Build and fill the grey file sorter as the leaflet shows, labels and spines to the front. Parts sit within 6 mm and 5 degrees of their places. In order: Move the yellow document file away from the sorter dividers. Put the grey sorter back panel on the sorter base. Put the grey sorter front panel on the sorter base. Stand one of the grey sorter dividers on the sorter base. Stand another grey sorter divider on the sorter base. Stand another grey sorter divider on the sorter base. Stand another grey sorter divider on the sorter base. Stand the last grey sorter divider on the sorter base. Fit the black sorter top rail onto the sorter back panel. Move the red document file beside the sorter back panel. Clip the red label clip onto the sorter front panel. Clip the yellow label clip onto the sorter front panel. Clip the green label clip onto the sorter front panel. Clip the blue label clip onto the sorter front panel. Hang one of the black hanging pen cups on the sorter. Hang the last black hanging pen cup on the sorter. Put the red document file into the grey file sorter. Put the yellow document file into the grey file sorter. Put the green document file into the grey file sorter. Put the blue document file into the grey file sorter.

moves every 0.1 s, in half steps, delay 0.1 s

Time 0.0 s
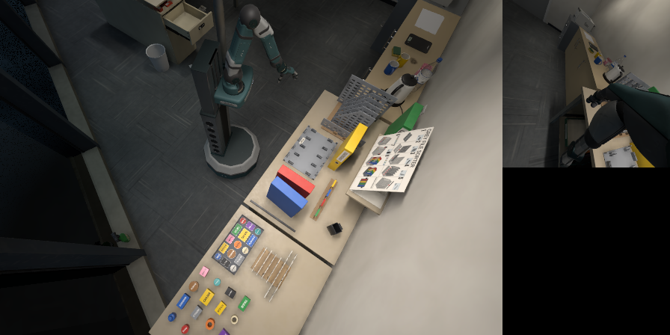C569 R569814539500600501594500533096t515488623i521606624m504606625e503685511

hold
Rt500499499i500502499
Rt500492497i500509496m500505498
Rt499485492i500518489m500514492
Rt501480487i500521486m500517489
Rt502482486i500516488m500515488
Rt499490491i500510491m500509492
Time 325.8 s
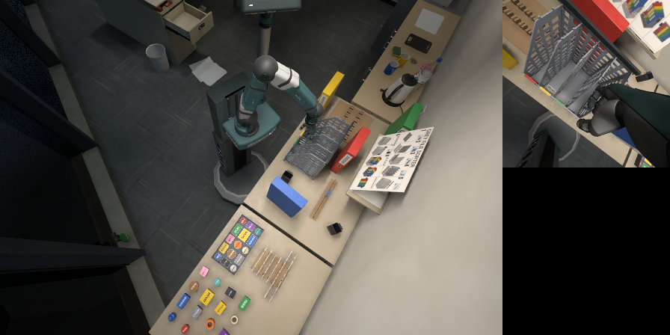C569 R582790425456581538564558450016t516543623i523573598m504575604e518674423

R496530398500524500500
R500550400500522500500
R501562405498520498500
R502566409498518498500
R504570411498514500500
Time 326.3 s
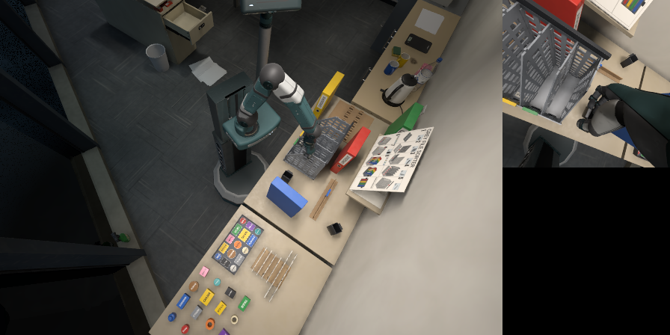C569 R581801399465582546552557437016t516543623i523573598m504575604e524676416

R508572414498510500500
R513574417498508498500
R517574418
R521576420
R526578423498500498500
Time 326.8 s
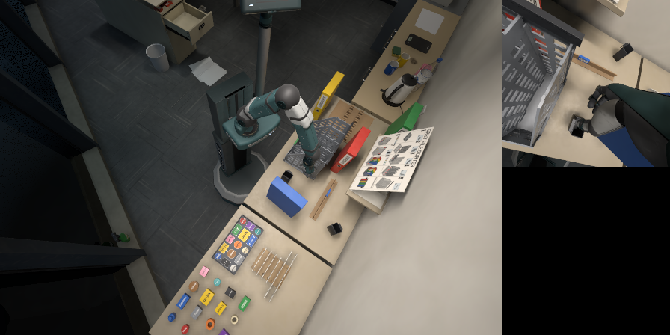C569 R585819378468582548548557433016t516543623i523573598m504575604e540686400

R534576425496496497500
R540574428496492497500
R549574434496488497500
R560570440496484497500
R571566448496478497500
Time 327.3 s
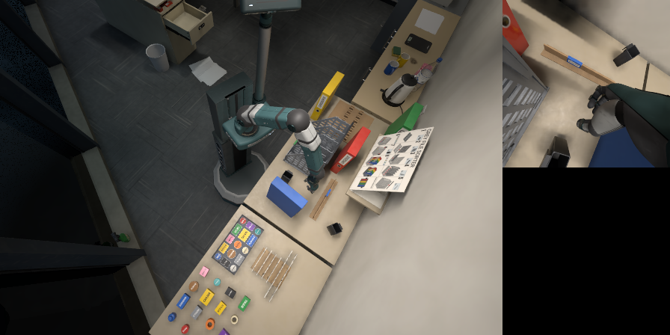C569 R595838359466583544552556436016t516543623i523573598m504575604e554704384

R581560458496476497500
R591550472495472495500
R599538484495470495500
R604528499495470495500
R602520509495470495500
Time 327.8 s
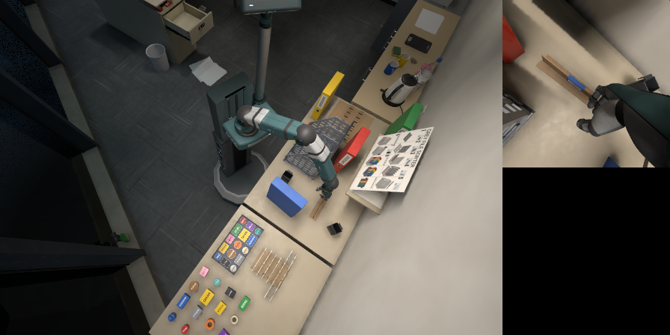C569 R618851350458585532568553449016t516543623i523573598m504575604e566725379

R579512514495478495500
R550506513497486495500
R523504508
R508502503
hold
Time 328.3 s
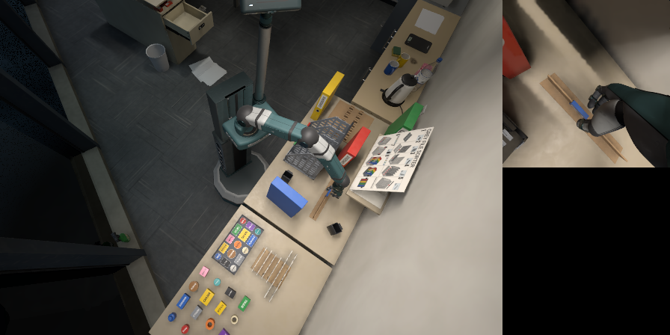C569 R633853352456587524576550458016t516543623i523573598m504575604e573736383

hold
R500522500
R500542500
R502550498
R502546498
R500538502
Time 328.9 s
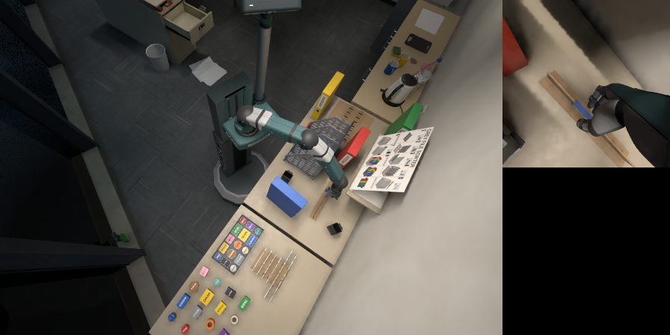C569 R633860352456587524576550458016t516543623i523573598m504575604e574742382

R497528504
R498514502500500500500
hold
R498500500
hold
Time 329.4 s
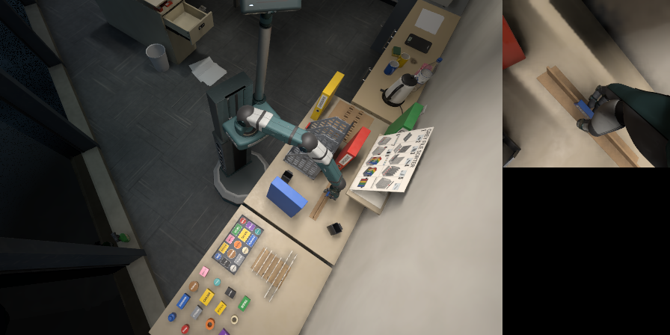C569 R633866352456587524576550458016t516543623i523573598m504575604e575747382

Rt501504499
Rt502511495
Rt502511495
Rt502511495
Rt502510494
Rt502510494
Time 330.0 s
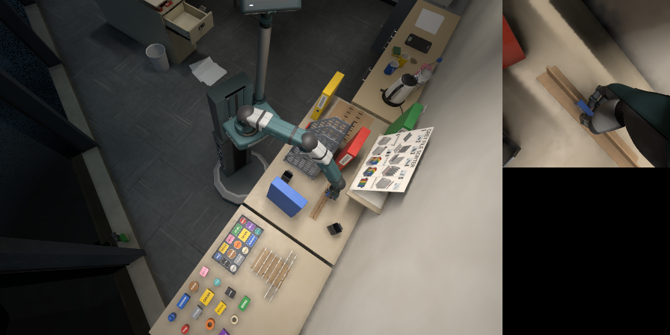C569 R633866352456587524576550458005t518554619i523573598m504575604e575747382

Rt502510494
Rt502510494
hold
Rm500499500
hold
Rt503509494
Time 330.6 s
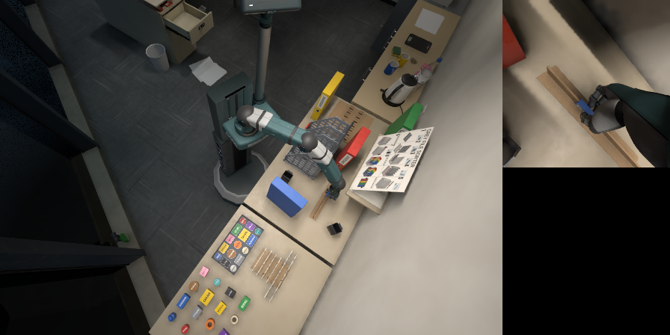C569 R633866353456587524576550458004t519556617i523574598m504575604e575747382

hold
hold
R500494500
R500482500
R498470500
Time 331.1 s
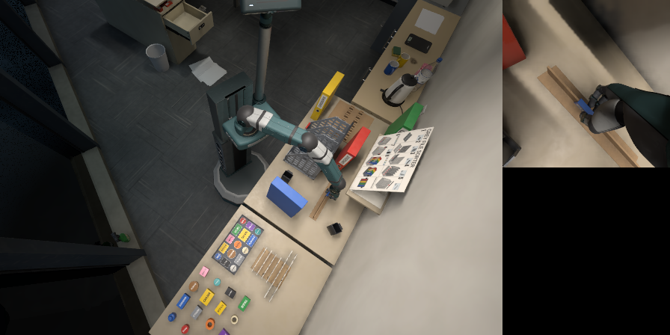C569 R633865352456587524576550458004t520556617i523574598m504576604e575747382

R498460502
R491452502502502502500
R483446505
R464442510503504505500
R446438517506506509500
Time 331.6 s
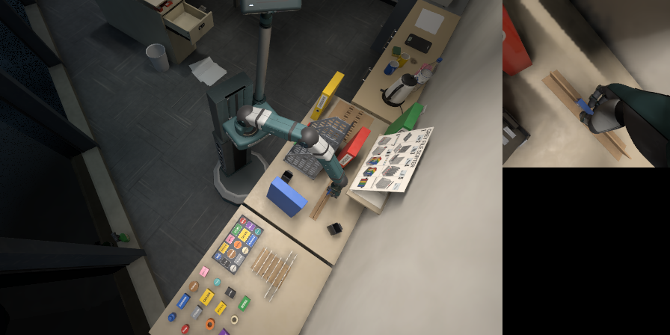C569 R630853353456586525575551457004t520556617i523574598m504576604e573736383

R435434523506508511500
R431430524506510509500
R433430524505514507500
R434430527505516507500
R438428529505516507500
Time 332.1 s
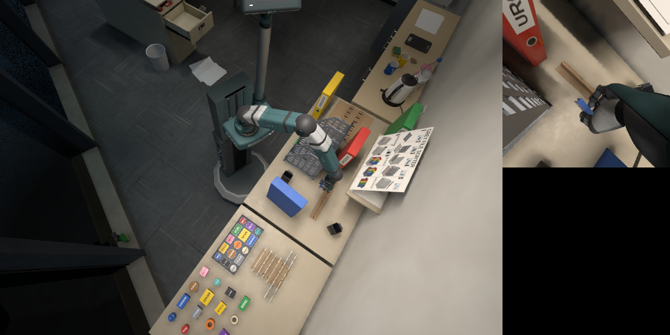C569 R613835360453582533567557453004t520557617i523574598m504576604e564715385

R439428534503514505500
R442428538502514502500
R443428542502516502500
R446430549502514502500
R449434554500512500500
